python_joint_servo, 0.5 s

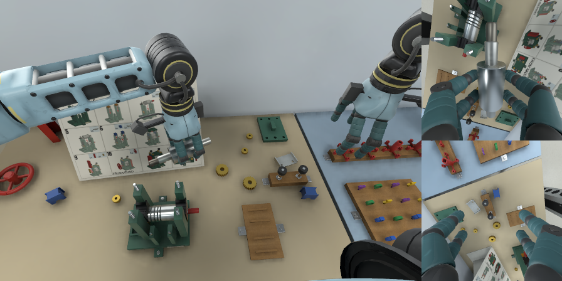R joints 106 99 -90 126 -83 104 58, 333 -399 1129, 0 0 -100, -87 50 0, 83, tips 19 -50 131, 19 50 131, -19 50 131, -19 -50 131. L joints 96 9 -91 90 -84 90 91, 424 -44 1088, 0 0 -100, 98 18 0, 34, tips 19 24 130, 19 -26 131, -19 -26 131, -19 24 131. Torso joints 791. Base. Camera 129 -23 1484, 60 -17 -78, -28 -96 0
right.servo_j([1.850, 1.731, -1.573, 2.206, -1.442, 1.811, 1.015])
right.gripper.move(0.083)
right.move_thumb(0.019, -0.050, 0.131)
right.move_index(0.019, 0.050, 0.131)
right.move_middle(-0.019, 0.050, 0.131)
right.move_ring(-0.019, -0.050, 0.131)
left.servo_j([1.677, 0.164, -1.589, 1.579, -1.470, 1.570, 1.594])
left.gripper.move(0.034)
left.move_thumb(0.019, 0.024, 0.130)
left.move_index(0.019, -0.026, 0.131)
left.move_middle(-0.019, -0.026, 0.131)
left.move_ring(-0.019, 0.024, 0.131)
torso.move(0.791)
base.move(0.000, 0.000, 0.000)

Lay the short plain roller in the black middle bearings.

right.servo_j([1.851, 1.749, -1.572, 2.213, -1.443, 1.811, 1.004])
right.gripper.move(0.084)
left.servo_j([1.684, 0.157, -1.584, 1.583, -1.466, 1.577, 1.606])
left.gripper.move(0.019)
left.move_thumb(0.019, -0.010, 0.113)
left.move_index(0.019, 0.025, 0.095)
left.move_middle(-0.019, 0.025, 0.095)
left.move_ring(-0.019, -0.025, 0.096)
base.move(0.028, 0.015, 0.145)
